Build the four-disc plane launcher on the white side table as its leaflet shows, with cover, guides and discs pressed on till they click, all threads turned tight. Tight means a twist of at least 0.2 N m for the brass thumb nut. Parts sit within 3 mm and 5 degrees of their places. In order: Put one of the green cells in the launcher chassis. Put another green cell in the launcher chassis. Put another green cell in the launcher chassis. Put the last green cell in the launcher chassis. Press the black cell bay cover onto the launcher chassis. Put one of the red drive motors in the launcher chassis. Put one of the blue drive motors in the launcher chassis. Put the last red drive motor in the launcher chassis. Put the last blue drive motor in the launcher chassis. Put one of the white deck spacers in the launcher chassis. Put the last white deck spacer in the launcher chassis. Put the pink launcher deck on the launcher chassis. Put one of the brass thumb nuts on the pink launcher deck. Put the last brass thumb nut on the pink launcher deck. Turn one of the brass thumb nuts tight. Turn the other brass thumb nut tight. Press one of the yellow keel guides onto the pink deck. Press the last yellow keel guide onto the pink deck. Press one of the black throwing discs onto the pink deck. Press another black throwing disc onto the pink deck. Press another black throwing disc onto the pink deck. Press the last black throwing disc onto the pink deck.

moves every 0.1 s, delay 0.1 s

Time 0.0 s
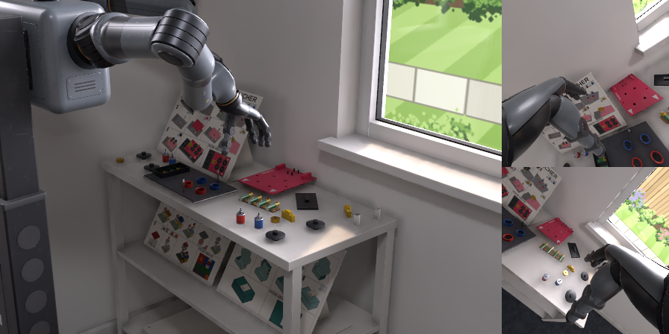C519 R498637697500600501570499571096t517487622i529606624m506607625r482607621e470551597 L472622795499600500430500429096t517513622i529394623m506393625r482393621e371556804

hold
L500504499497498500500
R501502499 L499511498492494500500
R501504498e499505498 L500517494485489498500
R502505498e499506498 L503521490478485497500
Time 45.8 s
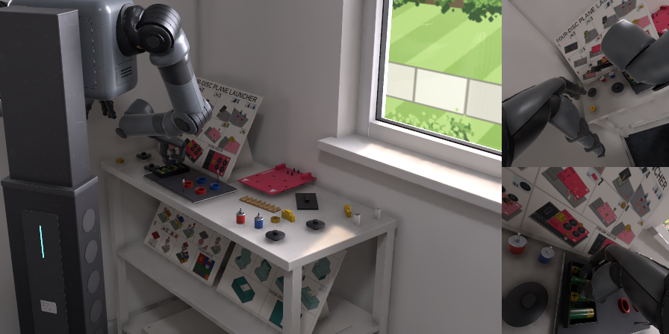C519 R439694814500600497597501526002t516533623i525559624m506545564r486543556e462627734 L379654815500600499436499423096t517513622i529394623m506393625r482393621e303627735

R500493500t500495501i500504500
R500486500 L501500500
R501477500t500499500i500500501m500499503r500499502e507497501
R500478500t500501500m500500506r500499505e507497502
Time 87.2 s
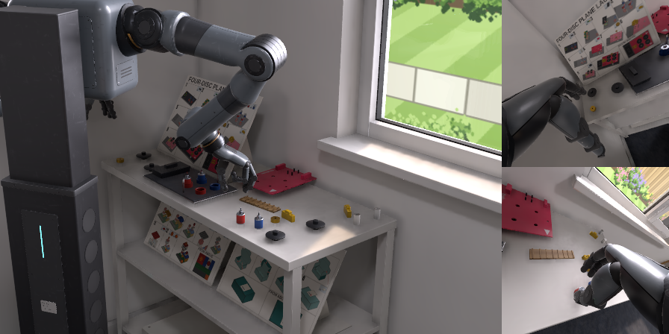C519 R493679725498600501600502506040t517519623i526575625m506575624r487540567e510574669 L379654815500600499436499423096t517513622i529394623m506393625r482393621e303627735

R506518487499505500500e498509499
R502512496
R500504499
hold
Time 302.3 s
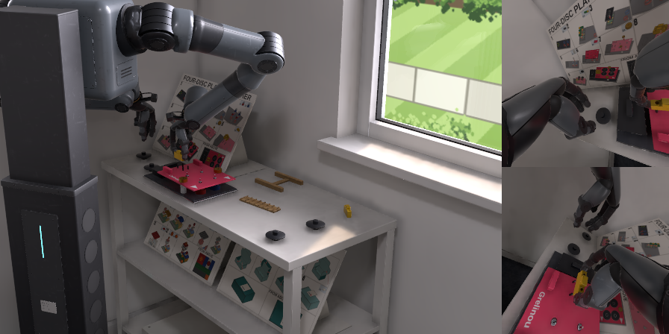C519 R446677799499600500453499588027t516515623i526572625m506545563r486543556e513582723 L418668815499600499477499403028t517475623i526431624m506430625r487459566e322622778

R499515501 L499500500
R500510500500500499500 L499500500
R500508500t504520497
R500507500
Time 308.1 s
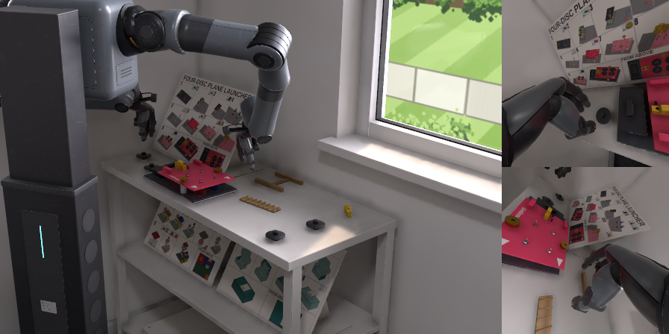C519 R503673770512599510475493597039t516508623i527584625m506544575r487540567e513570675 L418668816499600499477499403028t517475623i526431624m506430625r487459566e322622778

R548500474504506498500
R553500471504506497500
R557501469504507497500e475525471
R556501470504507497500
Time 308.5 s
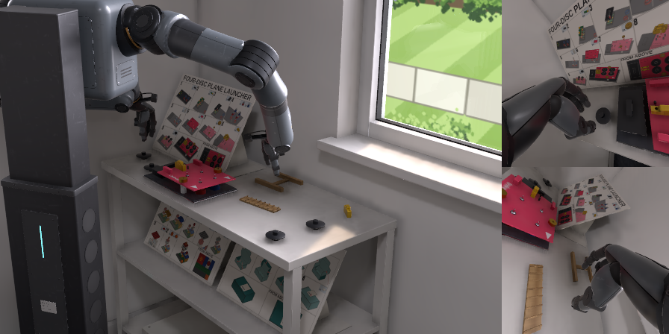C519 R524673758516598514484488598040t516508623i527584625m506544575r487540567e504578659 L418668815500600499477499403028t517475623i526431624m506430625r487459566e323622778

R556501469504507497500
R556500470505507498500
R554501471505507498500 L499500500
R553503472504507498500
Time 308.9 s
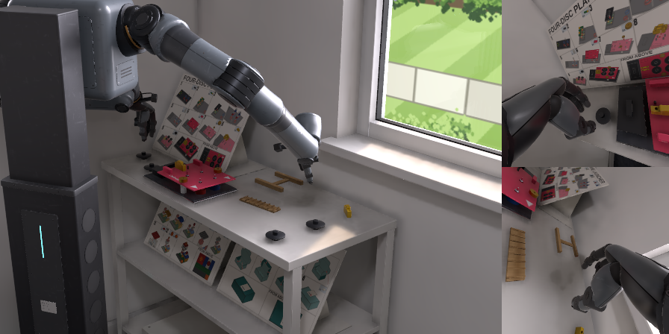C519 R545673747520596518492483598040t516508623i527584625m506544575r487540567e496588653 L418668815500600499477499403028t517475623i526431624m506430625r487459566e323622778

R550509474504506498500
R543515478503505498500
R527521486502504498500
R511522495
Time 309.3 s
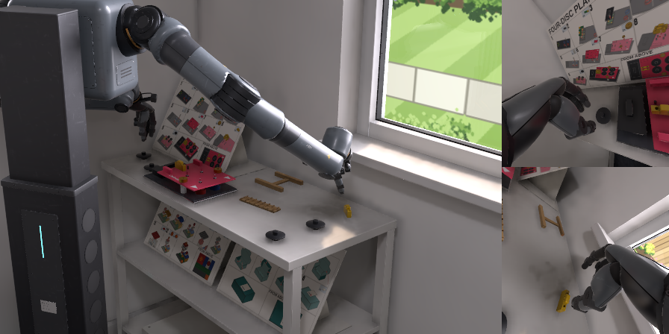C519 R567676735524594523501476597040t516508623i527584625m506544575r487540567e495597658 L418668815500600499477499403028t517475623i526431624m506430625r487459566e322622778

R501515499
hold
hold
hold
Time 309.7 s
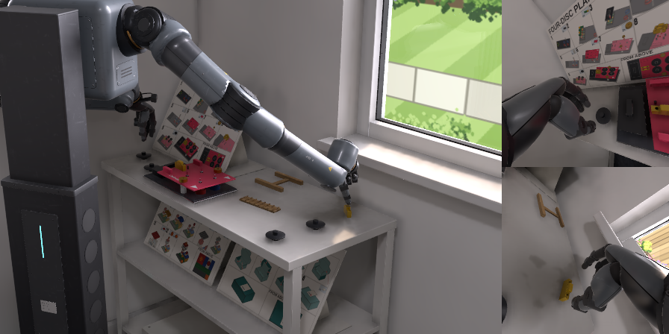C519 R572683733526594524503475597040t516508623i527584625m506544575r487540567e495602662 L418668815499600499477499403028t517475623i526431624m506430625r487459566e322622778

hold
R501500499
R501500498
hold
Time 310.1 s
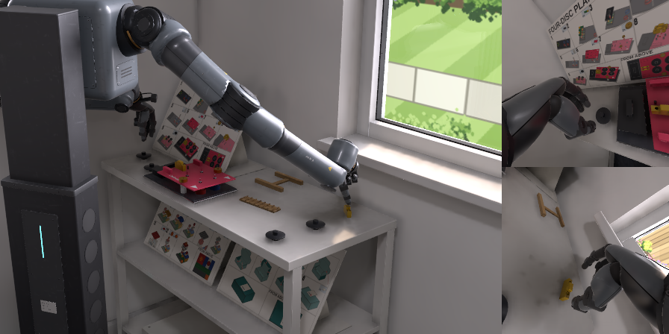C519 R572684732526594523503475597040t516508623i527584625m506544575r487540567e495602662 L418668815499600499477499403028t517475623i526431624m506430625r487459566e322622778

hold
hold
R502509503498500503500
R505519505496500506500
R507523507494500507500 L500500501
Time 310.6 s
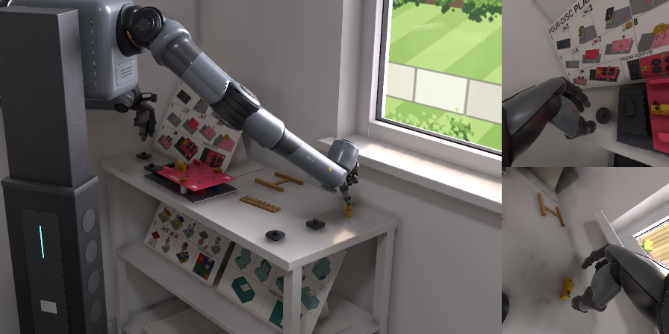C519 R572685732525594522503476597040t516508623i527584625m506544575r487540567e495603664 L418668815500600499477499403028t517475623i526431624m506430625r487459566e322622778

R507523506494500507500
R505518505494500506500
R502513503494500506500
R502508500495500505500 L500500499
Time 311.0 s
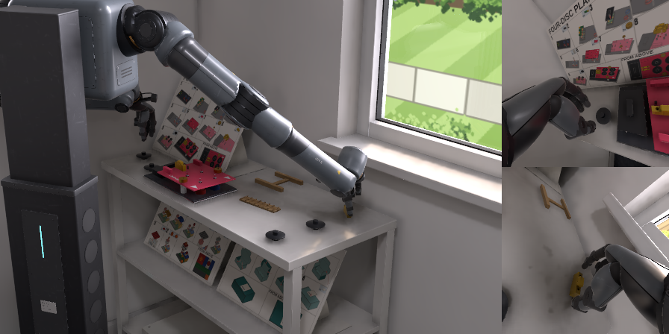C519 R574695735514598515505484599040t516508623i527584625m506544575r487540567e500606677 L418668816499600499477499403028t517475623i526431624m506430625r487459566e322622778

R502504499497500504500
R501502500498500502500
hold
hold
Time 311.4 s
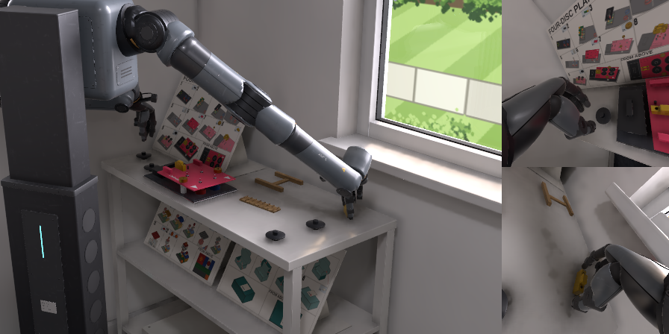C519 R574697735508599510505489599040t516508623i527584625m506544575r487540567e502606684 L418668815499600499477499403028t517475623i526431624m506430625r487459566e322622778

Rt501502500i500498500
Rt500508500i499493500
Rt500511500i499489500
Rt500510500i499489499
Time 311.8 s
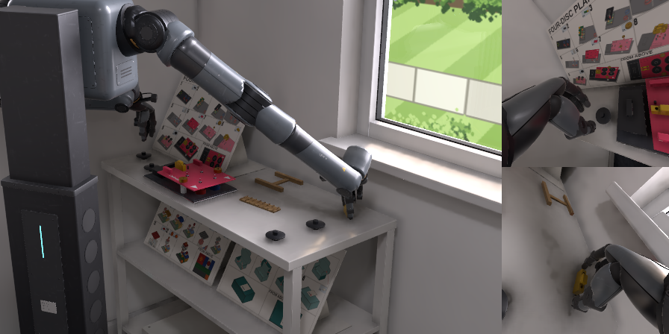C519 R574697735509599510505490599038t517509623i527584625m506544575r487540567e502606684 L418668815499600499477499403028t517475623i526431624m506430625r487459566e322622778

R499500501t500508500i499494499 L499499500
Rt501500500i500495499
Rt501508499i499489498m500500497r500500498 L499500500
Rt502516497i498481496r500500497
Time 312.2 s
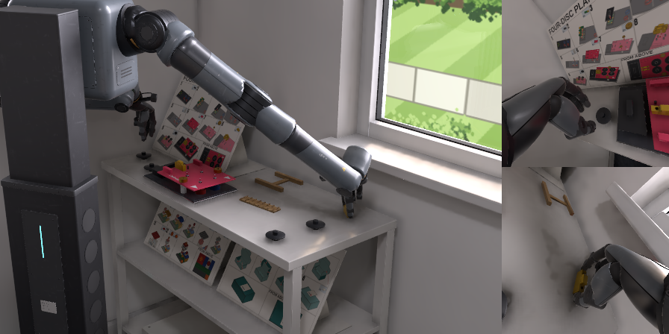C519 R574697735509599510505490599027t516516624i526576625m506544575r487540567e502606684 L418668815499600499477499403028t517475623i526431624m506430625r487459566e322622778

Rt502519497m500500497
Rt503521496i499480495m500500497r500500497
Rm500500497r500500497
Rm500500497
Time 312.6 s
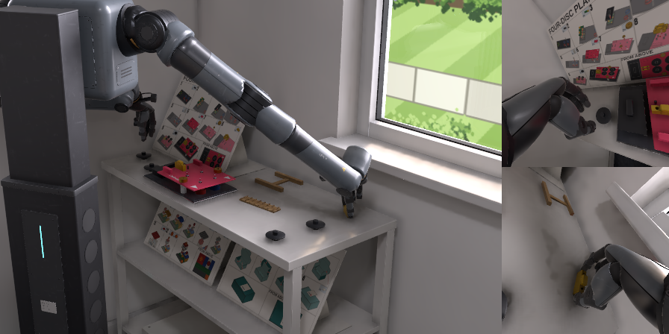C519 R574698735509599510505490599026t515516623i526574625m506544572r487540564e502606684 L418668815499600499477499403028t517475623i526431624m506430625r487459566e322622778

Rm500500497r500500497
hold
R500497499502500498500i498480495m500500497r500501497 L501500500
R499493498504500495500
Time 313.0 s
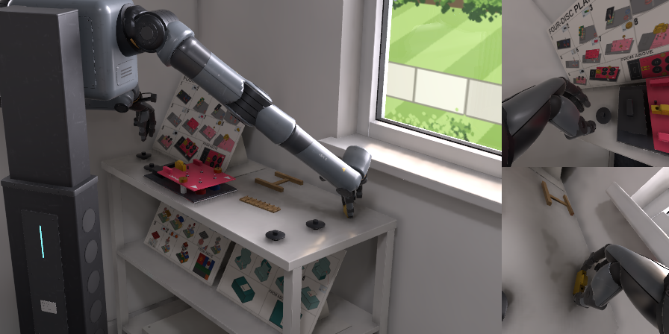C519 R574698735509599510505490599026t515516623i526574625m506544568r487540560e502606684 L417668815499600499477499403028t517475623i526431624m506430625r487459566e322622778

R496482495506500492500m500500497r500501498
R492469494509500490500
R489454494508500490500
R485448499506499493500m500501499r500501499
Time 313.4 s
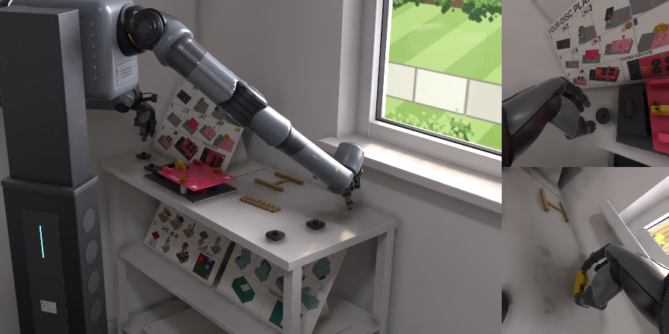C519 R573688733521596519504480598026t515516623i526574625m506544564r487542557e499603670 L418668815499600499477499403028t517475623i526431624m506430625r487459566e322622778

R471459513502496497500
R454478527499494500500e495479478 L499500501
R446492533497493502500e498484488 Le499498503
R446497532497493502500e503486495
